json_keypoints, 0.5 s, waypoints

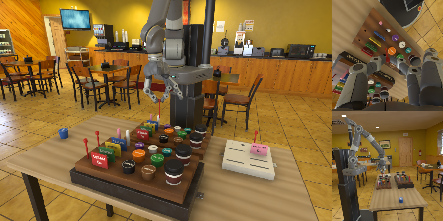R 382 186 210, -7 6 -100, -85 52 9, 8, tips 0 -17 176, 30 106 171, 0 15 179, -30 101 173. Base. Camera 1004 790 478, -70 -62 -36, -67 74 1
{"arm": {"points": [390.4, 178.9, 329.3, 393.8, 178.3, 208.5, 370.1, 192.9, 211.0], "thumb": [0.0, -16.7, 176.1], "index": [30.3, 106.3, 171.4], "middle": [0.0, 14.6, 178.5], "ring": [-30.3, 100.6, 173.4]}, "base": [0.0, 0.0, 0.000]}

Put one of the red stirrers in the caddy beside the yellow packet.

{"arm": {"points": [435.1, 86.3, 294.4, 435.2, 86.0, 173.9, 418.4, 96.7, 175.6], "thumb": [0.0, -10.5, 174.2], "index": [30.3, 110.9, 168.0], "middle": [0.0, 5.5, 175.4], "ring": [-30.3, 100.2, 173.6]}, "base": [-0.1, 0.0, 0.000]}
